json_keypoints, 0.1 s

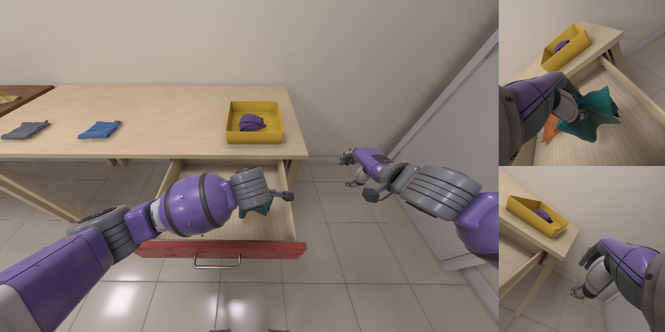R 484 -284 918, 34 0 -94, 94 0 34, 49, tips 15 14 124, 21 79 125, 4 79 125, -13 80 122. L 469 -16 827, 3 0 -100, -100 0 -3, 2, tips 15 -39 123, 20 -55 125, 4 -57 124, -13 -53 121. Base. Head 0 48. Camera 172 0 1291, 67 0 -74, 0 -100 0
{"right": {"points": [443.3, -284.4, 1030.5, 451.2, -284.4, 905.8, 516.5, -284.5, 929.2], "thumb": [14.8, 14.5, 124.2], "index": [20.8, 78.8, 125.4], "middle": [3.6, 78.8, 125.1], "ring": [-12.5, 79.8, 121.7]}, "left": {"points": [465.8, -16.5, 947.1, 458.3, -16.2, 826.8, 480.2, -16.1, 827.5], "thumb": [15.3, -39.1, 122.7], "index": [20.5, -55.3, 125.0], "middle": [3.7, -56.6, 124.1], "ring": [-13.0, -52.9, 121.3]}, "base": [0.0, 0.0, 0.000], "head": [0.002, 0.837]}

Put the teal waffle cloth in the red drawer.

{"right": {"points": [443.3, -284.4, 1030.5, 451.2, -284.4, 905.8, 516.6, -284.5, 929.3], "thumb": [14.8, 14.2, 124.2], "index": [20.7, 78.1, 125.5], "middle": [3.6, 78.2, 125.1], "ring": [-12.5, 79.4, 121.8]}, "left": {"points": [463.1, -16.5, 936.5, 450.3, -16.7, 816.8, 470.5, -16.6, 816.3], "thumb": [15.6, -44.2, 121.2], "index": [20.7, -51.9, 123.6], "middle": [3.7, -56.2, 124.1], "ring": [-13.0, -52.5, 121.1]}}
